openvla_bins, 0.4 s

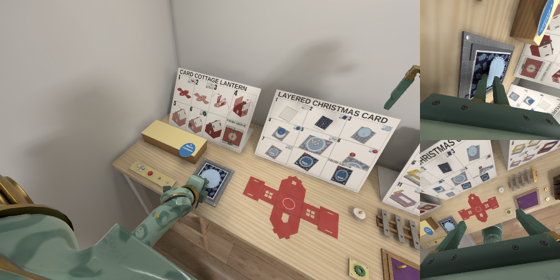R 462 -57 393, 0 70 72, 79 44 -43, 110. L -20 174 708, 36 -3 93, 32 -94 -15, 14. Base. Head 29 46. Camera 659, 0 -70 -72

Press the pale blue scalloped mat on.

128 128 128 128 128 128 255 119 135 113 123 126 130 32 128 128 128 128 128
